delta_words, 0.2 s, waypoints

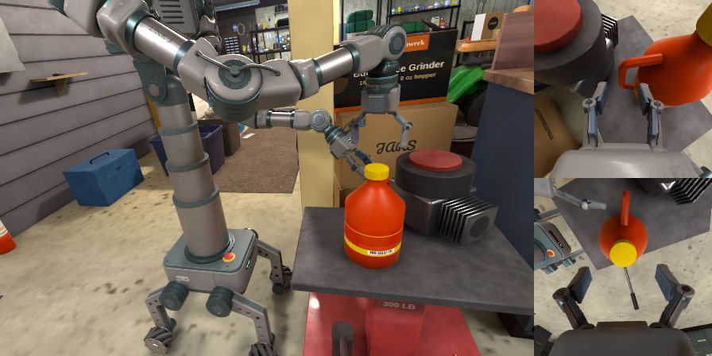R 241 242 613, 4 100 4, 85 -1 -53, 96. L 269 377 741, 56 63 -53, -69 0 -72, 49. Base. Camera 577, -5 44 90, 99 12 0

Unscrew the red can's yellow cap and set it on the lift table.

R down 18 away 2 tipnear 2 cw 6 tipleft 2 L right 5 down 6 near 3 ccw 1 B500500500
